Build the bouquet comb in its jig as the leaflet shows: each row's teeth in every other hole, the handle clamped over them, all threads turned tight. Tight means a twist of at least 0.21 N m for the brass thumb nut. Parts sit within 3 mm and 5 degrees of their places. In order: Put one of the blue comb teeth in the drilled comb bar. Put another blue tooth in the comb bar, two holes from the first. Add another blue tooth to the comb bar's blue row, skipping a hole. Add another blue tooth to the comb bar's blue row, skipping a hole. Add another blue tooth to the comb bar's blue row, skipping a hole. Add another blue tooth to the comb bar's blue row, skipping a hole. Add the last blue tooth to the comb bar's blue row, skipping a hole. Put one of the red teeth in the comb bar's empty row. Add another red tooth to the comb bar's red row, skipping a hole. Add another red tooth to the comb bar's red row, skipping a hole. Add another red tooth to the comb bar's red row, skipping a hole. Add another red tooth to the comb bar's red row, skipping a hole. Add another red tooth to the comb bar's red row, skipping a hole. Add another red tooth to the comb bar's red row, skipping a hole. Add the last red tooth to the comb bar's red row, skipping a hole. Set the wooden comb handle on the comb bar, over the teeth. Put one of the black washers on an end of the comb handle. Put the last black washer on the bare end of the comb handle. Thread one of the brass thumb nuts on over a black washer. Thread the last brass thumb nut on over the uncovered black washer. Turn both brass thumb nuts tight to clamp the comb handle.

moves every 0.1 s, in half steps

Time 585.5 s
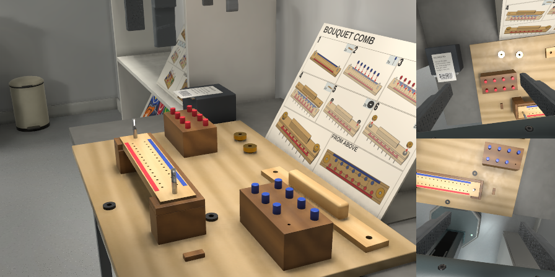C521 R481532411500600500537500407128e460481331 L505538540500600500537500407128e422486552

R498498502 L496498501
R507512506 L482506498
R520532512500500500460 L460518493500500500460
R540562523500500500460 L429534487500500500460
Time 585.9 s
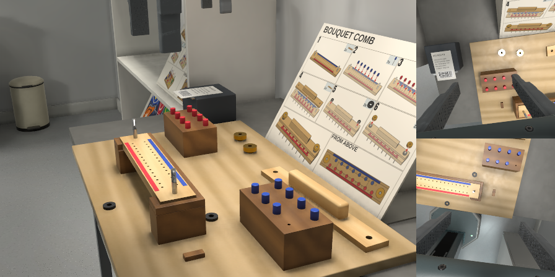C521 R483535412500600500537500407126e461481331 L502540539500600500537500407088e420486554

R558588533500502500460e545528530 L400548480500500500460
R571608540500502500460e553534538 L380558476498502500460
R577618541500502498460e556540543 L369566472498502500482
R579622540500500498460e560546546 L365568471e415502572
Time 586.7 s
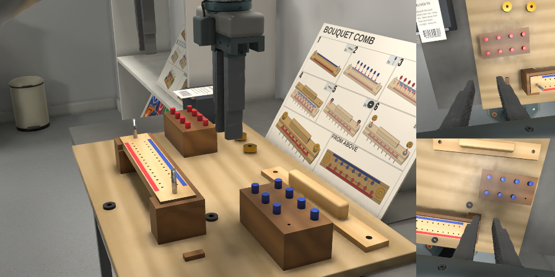C521 R507572425499600500536500407025e478494344 L463561531501600501536500407042e394484577

R568630535e552560552 L365566471498502502500e439518544
R552622526e544558544 L379560474e449518536
R532602515 L400548478e461516528
R513572507 L432532483e478512518
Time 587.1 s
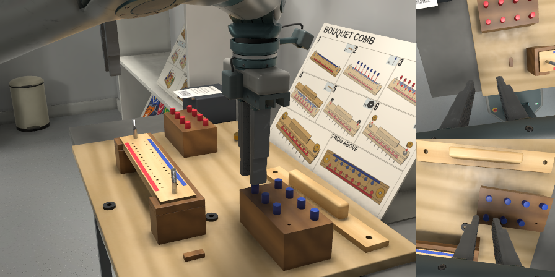C521 R515591429499600499535500406025e485503352 L445570527501600500535500406042e384487584

L461516490
L483506494
R500502500
R500500500500500498500
hold
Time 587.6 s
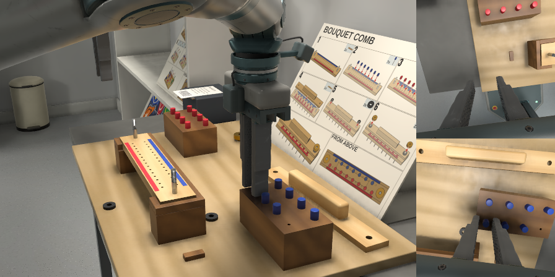C521 R516595429500600500535500406025e486505352 L442572526501600500535500406042e382487585

R498498500
hold
hold
R496496499 L496498499
hold
R496496499
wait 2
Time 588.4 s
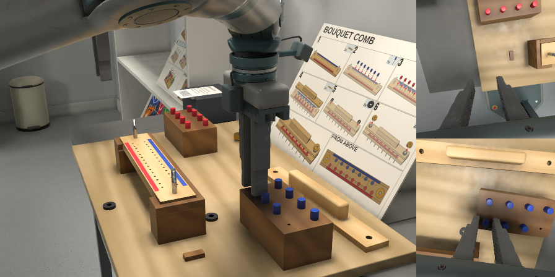C521 R515594429500600500535500406025e486505352 L441572526500600500535500406042e382487585

L498498500
R498498498
R500500498500500500475
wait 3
R498494500
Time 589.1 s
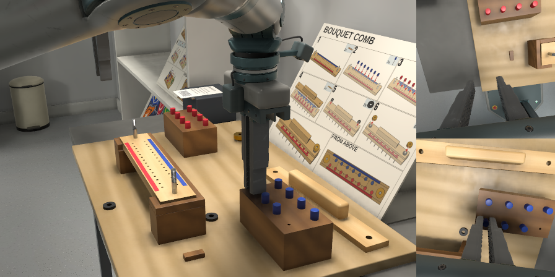C521 R515595429500600500535500406011e486505352 L441572526500600500535500406042e382487585

R498472500
R498440500
R498398500
R493372505e477446503
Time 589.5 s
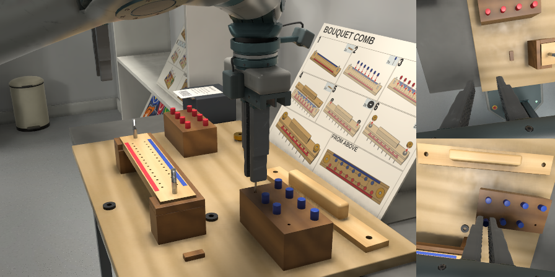C521 R516587429500600500535500406011e484502351 L441572526500600500535500406042e382487585

R467382532e480440524
R435410566e489442549
R408448593e499450571
R395474608e506458587
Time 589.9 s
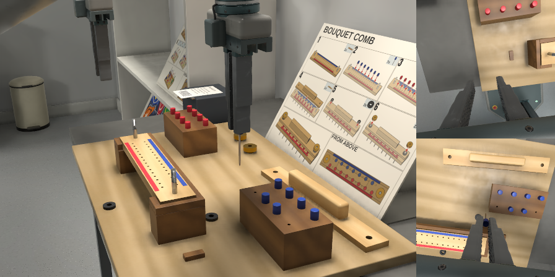C521 R508571437501600500535500406011e482493356 L441572526500600500535500406042e382488585

R389492615e506464597
R387502617e506468606
R387506617e503472611
R387508615e499474616
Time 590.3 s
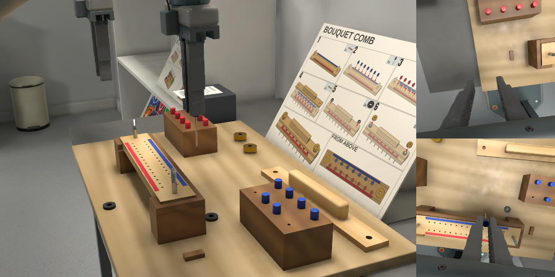C521 R490571456501600499535499406011e482486373 L441572526500600500535500406042e382488585

R387510615e494478622
R390512611e490480623
R406512594e489486608
R425510574
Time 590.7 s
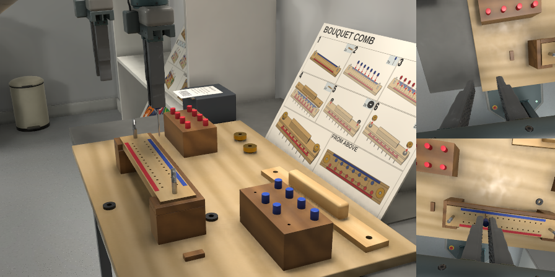C521 R473573474501600499535499406011e480482393 L441572526500600500535500406042e382487585

R453506545
hold
hold
hold
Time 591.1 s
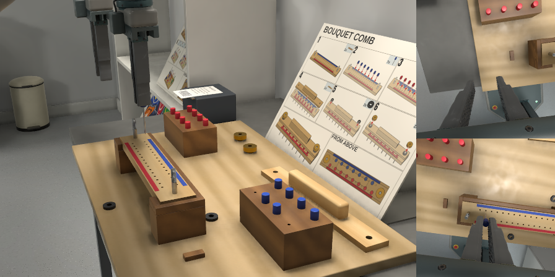C521 R468574480500600499535499406011e480482399 L441572526500600500535500406042e382487585

hold
hold
R500514498
R501534496
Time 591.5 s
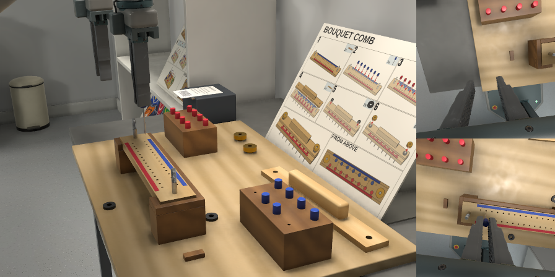C521 R468575480500600500535500406011e480482399 L441572526500600500535499406042e382487585

R501552496
R501564496e515530516
R498578498e518536520
R498588498e519542525
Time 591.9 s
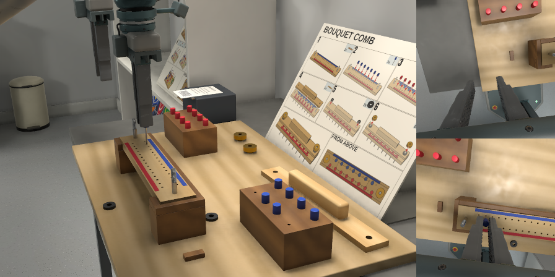C521 R468586480500600499535500406011e482486401 L441572526500600500535500406042e382488585

R497570497
hold
hold
hold
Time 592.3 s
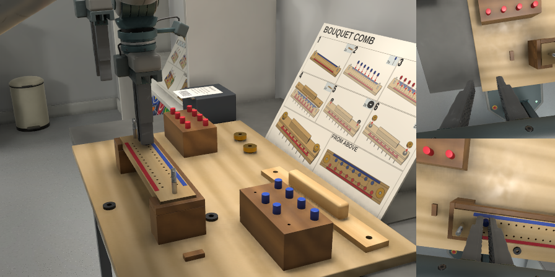C521 R468593480500600500535500406011e484490404 L441572526500600500535500406042e382488585

hold
hold
hold
R498500498500500500510
R498500498500500500507
